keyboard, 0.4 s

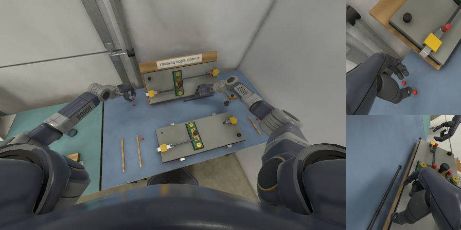R 190 645 539, -14 81 57, -97 1 -25, 49, tips 15 3 125, 15 91 125, 6 44 74, -10 40 66, -21 39 60. L -259 589 464, 10 99 8, -24 10 -97, 24, tips 15 -27 124, 24 -67 125, 6 -66 125, -10 -40 66, -21 -39 60. Base. Head 0 60. Camera 692, 0 87 50, 100 0 0

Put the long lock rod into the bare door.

L> a34 f28 w53 e14 j4
